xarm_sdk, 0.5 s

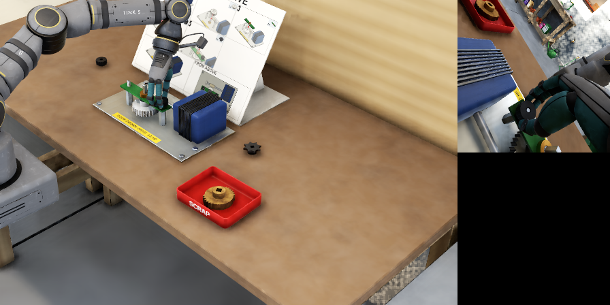R 504 -49 78, 0 0 -100, -92 -39 0, 26, tips 10 19 104, 22 58 106, 6 58 105. Base. Camera -466 -1299 1058, 56 58 -58, 73 -68 2
arm.set_servo_cartesian([504.4, -49.4, 78.4, -179.9, 0.0, -67.3])
arm.set_gripper_position(278)
arm.move_thumb(10.2, 18.8, 104.3)
arm.move_index(21.6, 57.6, 105.5)
arm.move_middle(5.6, 58.0, 105.1)
base.move(0.0, 0.0, 0.0)

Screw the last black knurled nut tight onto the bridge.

arm.set_servo_cartesian([504.4, -3.5, 114.6, -179.9, 0.0, -58.4])
arm.set_gripper_position(421)
arm.move_thumb(11.7, 12.5, 104.3)
arm.move_index(20.6, 66.3, 105.5)
arm.move_middle(5.6, 65.5, 105.1)
